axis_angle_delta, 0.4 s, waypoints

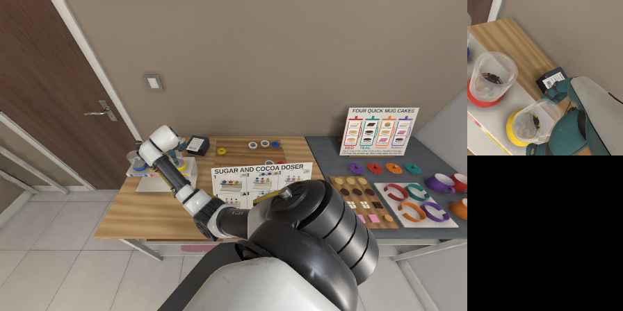R 574 -264 215, -1 0 -100, 82 -58 -1, 64, tips 15 7 124, 24 86 125, 7 86 125, -10 42 60, -22 40 54. Base. Head -49 47. Camera 43 -63 757, 45 -51 -73, -75 -66 0

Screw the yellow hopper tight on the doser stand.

position: 0.2 0.1 0.2; rotation: 0.01 -0.01 1.00 54.8; gripper: 5.4; thumb: 0.0 0.5 0.0; index: 0.0 -0.5 0.0; middle: -0.1 -0.5 0.0; ring: 0.0 -0.2 0.6; little: 0.1 -0.2 0.5
